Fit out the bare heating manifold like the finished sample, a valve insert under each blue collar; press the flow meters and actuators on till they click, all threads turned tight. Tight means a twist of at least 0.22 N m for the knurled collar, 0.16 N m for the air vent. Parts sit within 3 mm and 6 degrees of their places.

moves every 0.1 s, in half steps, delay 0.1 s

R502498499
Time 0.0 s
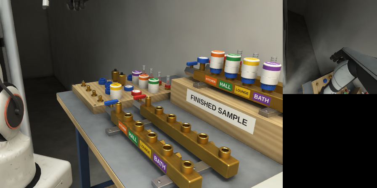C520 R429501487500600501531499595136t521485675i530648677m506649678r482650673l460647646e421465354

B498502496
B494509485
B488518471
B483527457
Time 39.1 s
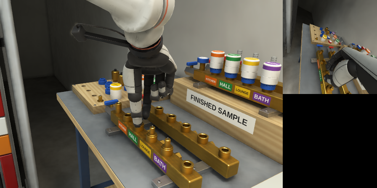C520 R501563387500600500517500598023t521544677i534588678m509589678r486557594l470555584e402469360

R497478499
R490468507
R476470521
R458478538500496500500
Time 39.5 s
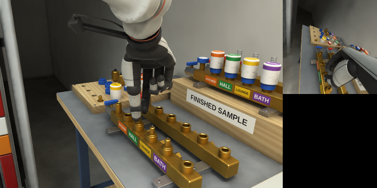C520 R500558388500600500518500598023t521544677i533588678m509589678r486557594l470555585e401468360

R440488554500494500500
R427492567500492500500
R422496573500492500500
R428498579501492502500
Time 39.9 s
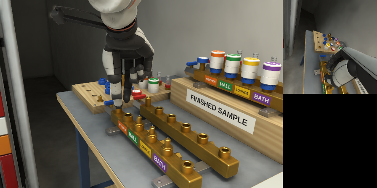C520 R485556403501600499512501599023t521544677i533588678m509589678r486557594l470555585e386465362

R437498585501492502500
R449498591501494502500
R461498599503494501500
R473502601503492501500
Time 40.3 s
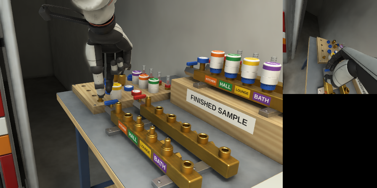C520 R474556419500600499508501600023t521544677i533588678m509589678r486557594l470555585e380464363

R478506602503492501500
R482514595503492501500
R487526577503494501500
R491534554504496499500
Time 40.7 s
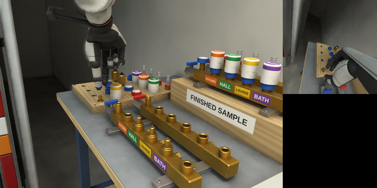C520 R469559442500600498501502600023t521544677i533588678m509589678r486557594l470555585e385465367

R495534528
R498526511
R501514502502498499500
hold
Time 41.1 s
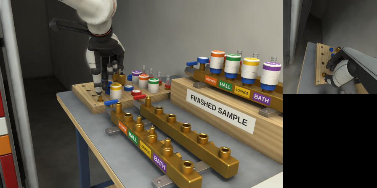C520 R468565446500600500500500600023t521545677i534588678m509589678r486557594l470555585e387465369

hold
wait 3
R501498497
hold
hold
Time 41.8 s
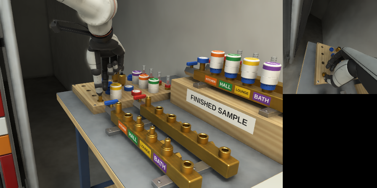C520 R468565446500600500500500600023t522545677i533588678m509589678r486557594l470555585e388465369

hold
R499514496
R499528496
R498532497
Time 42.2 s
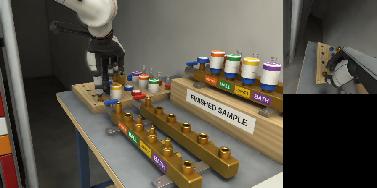C520 R469567446500600500500500600023t521544677i533588678m509589678r486557594l470555585e388465369

R499522498
R499510498
hold
hold
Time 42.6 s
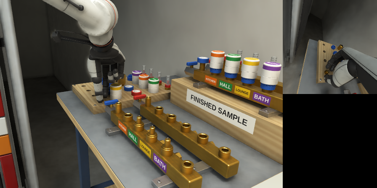C520 R469571445500600500500500600023t521545677i534588678m509589678r486557594l470555585e390466370

Rt500503500i500498500m500497500
Rt500505500i500495500m500495500
Rt500505500m500495500
Rt500505500i500495500m500495500
Rt500505500i500495500m500495500
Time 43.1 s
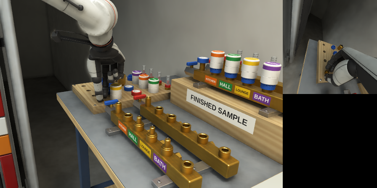C520 R469571446500600500500500600013t522550677i534584678m509583678r486557594l470555585e389466370

Rt500505500i500495500m500495500
Rt500505500i500495500m500495500
Rt500500499i500497500m500495500
Rt500503498m500499499
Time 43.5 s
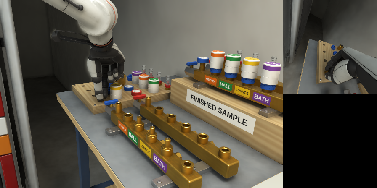C520 R469571445500600500500500600004t521553677i534579678m509578678r486557594l470555585e389466370

Rt501509497i499497498m499498498r500500497l500500498
Rt501511497i499496498r500500496l501500496
Rr500500496l501501496
Rt501507498i499494498r500500496l501501496
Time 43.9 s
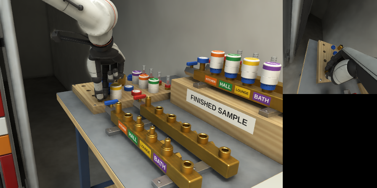C520 R469571445500600500500500600000t521556676i534579678m508576677r486557591l470556582e389466370

Rr500500496l501501496
Rt501507498i498494498m500498499r500501496
Rr500501496l500501497
Rt502508498i498494498r500501496l500501497
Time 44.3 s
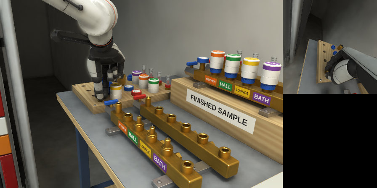C520 R469571445500600500500500600000t521556676i534579678m508575677r486557586l470557577e389466370

R499498498r499501496l500501497
R499486498r499501497l500501497
R500472500t502509497i498493497r499502498
R501456497i498492497m500497499r500502498l500501499
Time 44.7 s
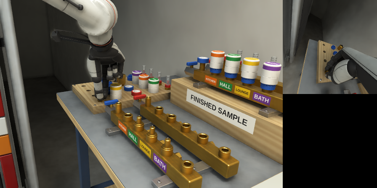C520 R468570445500600500500500600000t521556676i534579678m508575677r486558581l469558574e389466370

R505448489t502510497r500502499
R515442473r500502499
R526440453
R537454431i498491497
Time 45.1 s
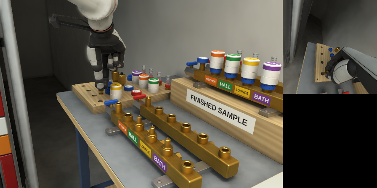C520 R471558442501600500500500600000t521557676i533579678m508575677r486561580l469559572e386465367

R548470414
R554484405
R552494403
R554502405
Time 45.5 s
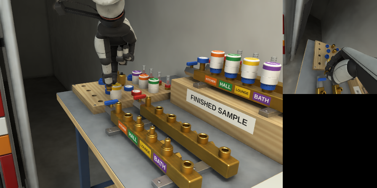C520 R479552426501600501500499600000t521556676i533579678m508575677r486561580l469559572e388465366

R551508409498500501500
R545512418
R537516431
R524520454
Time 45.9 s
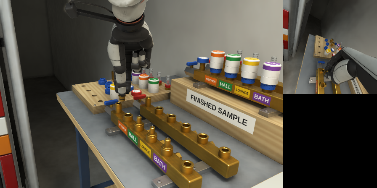C520 R492554406500600501500499600000t521556676i533579678m508575677r486561580l469559572e398467363

R514522474
R504514488
hold
R499498498
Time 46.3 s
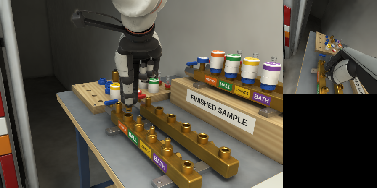C520 R494557400500600500500500600000t521556676i533579678m508575677r486561580l469559572e400468363

hold
hold
R497504499
R497508499
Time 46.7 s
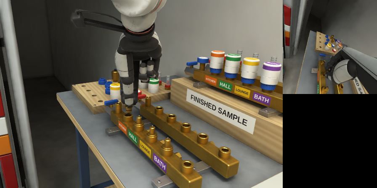C520 R494557400500600500500500600000t521556676i533579678m508575677r486561580l469559572e400468363

R497510499
R497510499
R497510499
R498510501
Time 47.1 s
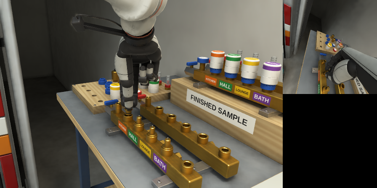C520 R494560400500600500500500600000t521556676i533579678m508575677r486561580l469559572e400468363

R500510500
R499510498
R499510498
R498508501
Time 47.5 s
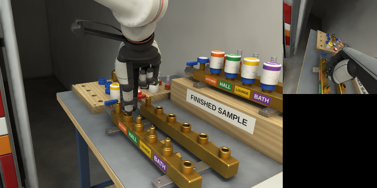C520 R494562400500600500500500600000t521556676i533579678m508575677r486561580l469559572e401469363

R498504501
Rt503510497i498491497m500499500
R500498500
hold
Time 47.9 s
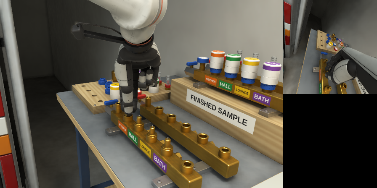C520 R494563400500600500500500600000t521556676i533578678m508575677r486561580l469559572e401469363

hold
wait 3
Rt501506498i499495498
Rt500501500i500499500m500499500
Rt500499500i500501500m500501500
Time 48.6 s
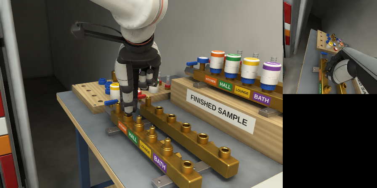C520 R494563400500600500500500600000t521556676i534578678m508575677r486561580l469559572e401469363

Rt500499500i500502500m500502500
Rt500498500i500502500m500503500
Rt500498500i500502500m500504500
Rt501492500i500508500m500511501r500499502l500499502
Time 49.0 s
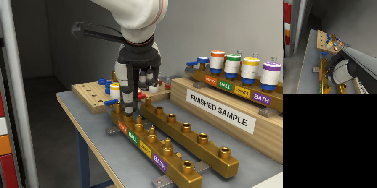C520 R494563400500600500500500600004t521553676i534581678m508577677r486561580l469559572e401469363

Rt501492500r500499505l500499505
Ri500505500r500498505l500498505
Rt500498500r500497509l502496505
Rr500498507l501497505
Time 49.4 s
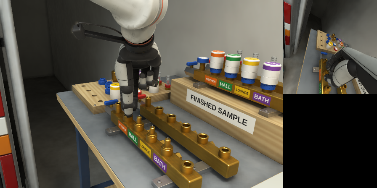C520 R494563400500600500500500600021t521545677i534588678m508587678r486560584l469558577e401469363

Rr500499507l501498504
R497490499r500500503
R498474501r500500502l501500502
R497460509500502500500
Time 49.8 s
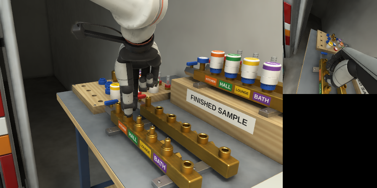C520 R494561400500600500500500600022t521545677i534588678m508588678r486557593l470554582e400468363

R490456528500508500500l500501502
R484466547500512500500
R478484564500514500500
R478500564500514500500
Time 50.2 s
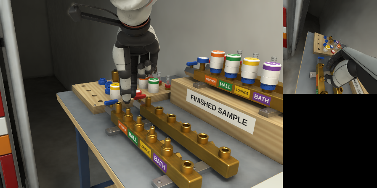C520 R493554406500600500505500600022t521545677i534588678m508588678r486557594l470555584e396467364

R482510549502510499500
R490512528502506499500
hold
hold
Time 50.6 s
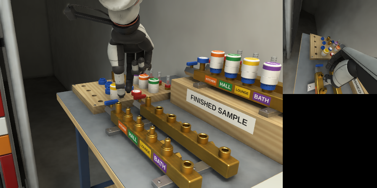C520 R489556417500600499513501599022t521545677i534588678m508588678r486557594l470555585e392466365

hold
Rt500499500i500502500m501500499
Rt500488502i499516503m500491492
Rt499467504i495537504m498475468
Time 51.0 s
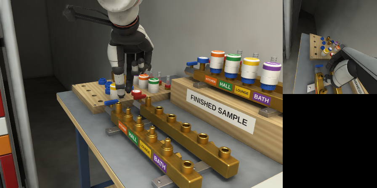C520 R489556417500600500513500599022t521545677i534589678m509588678r486557594l470555585e392466365

Rt500451500i491548499m499478448
Rt501455496i493540494m500490446
Ri496522494m501498466
Ri496508497m501498488
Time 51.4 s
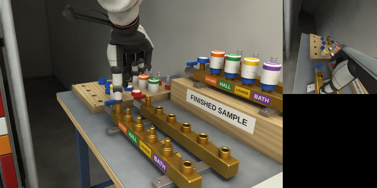C520 R489556417500600500513500599084t521496678i526640679m508562622r486557594l470555585e392466365

Rt500497499m501499494
hold
hold
hold
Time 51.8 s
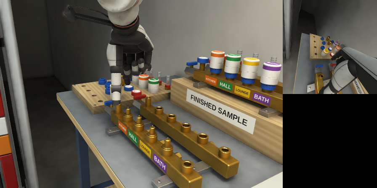C520 R489556417500600500513500599099t522485675i522648676m509561606r486557594l470555585e392466365

R494492516500502500500t499509501i499488502
R488484535500506500500t499515501i499482502
R480484560499512498500t500515501i500484501
R476488577499516498500t500512500i500488500
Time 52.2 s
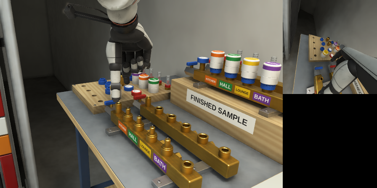C520 R488554422500600500516500599079t521497677i521633678m509562606r486557594l470555585e390466366

R470492591502520499500t500513500i500488500
R468496595502520499500t500513500i500488500
R468500598502520499500t500512500i500488500
R469504596502522499500t500511500i500488500
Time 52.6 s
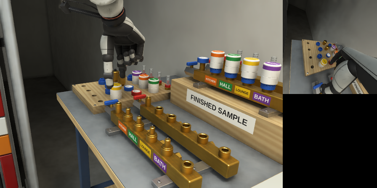C520 R482553439499600499528501596058t521511677i521619678m509562606r486557594l470555585e386465367

R471514592502522499500t500510500i500488500
R472522587503520498500t500510500i500489500
R477534569503516498500t500509500i500495500
R483542550503514498500t500499500
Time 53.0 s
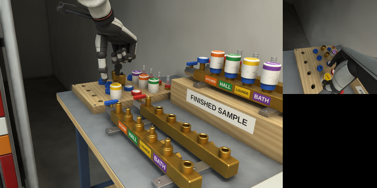C520 R476556459499600499543501590037t521525677i521604678m509561606r486557594l470555585e386465370

R489540527502510499500t500502499i500494499m500500498r500500499l501500499
R495532511502506499500t500502500i500498500m500501500r499500500l501500500
R498518501t500505500i500499500
R499506498502502499500t500504500m500500501r500500501
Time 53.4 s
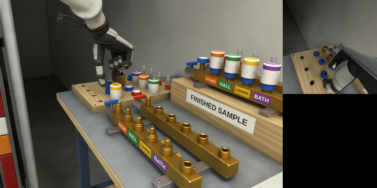C520 R474564467499600499550501587030t521529676i522599678m509561604r486557593l470555584e387466373

Ri500496500r501500500
Rt500501500i500499500
R499500498t500503500i500497500r500500499
R501514497t500501500i500502500r499500500
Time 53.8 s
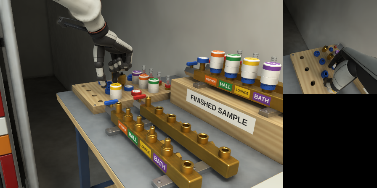C520 R474565467500600500550500586026t521532676i522598678m509561605r486557594l470555585e387466373

R501530497
R501534497
R499526498
R499512498
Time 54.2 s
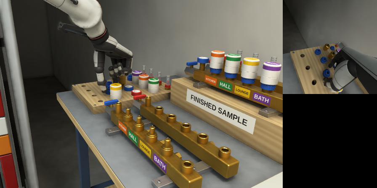C520 R474570466500600500550500586026t521533676i522600678m509562605r486557594l470555585e389466375

R499502498
hold
Rt500502500i499498500
Rt500504500i499496500
Ri500495500
Rt500503500i500495500
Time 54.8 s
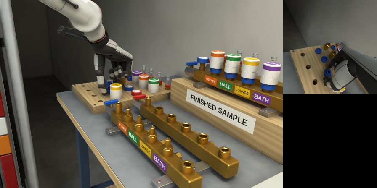C520 R474572467500600500550500586024t522535676i521599678m509561605r486557594l470555585e389466375

Rt500503500i500495500
Rt500503500i500495500
Rt500503500i500494500
Rt500501500i500496499
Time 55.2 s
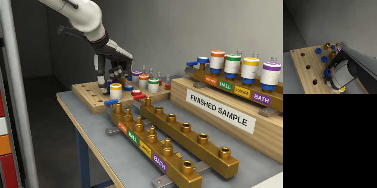C520 R474572467500600500550500586017t522539676i522593679m509561605r486557594l470555585e389466375

Rt500507498i501492497m500500497r500500497l500501497
Rt501513497i502488496m500499495r500500496l501500496
Rt501515496i502487496m500500495r500500496l501501496
Rm500500495r500500496l501501496
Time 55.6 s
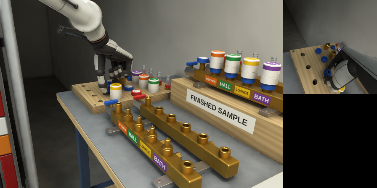C520 R474572467500600500550500586015t522539676i522591677m509561601r486557590l470556581e389466375

Rm500500495r500501496l501501496
Rm500500496r500501496
Rm500500496r500501496l500501497
R499494498m500500496r500501496l500501497
